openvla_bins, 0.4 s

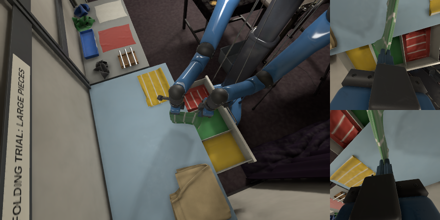R 61 13 923, 3 42 91, -11 91 -41, 3. L 209 26 912, -17 39 90, 11 -90 41, 3. Base. Camera 1826, -4 -41 -91

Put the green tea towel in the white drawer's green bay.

152 116 133 125 144 166 0 146 137 123 125 143 166 0 128 128 128
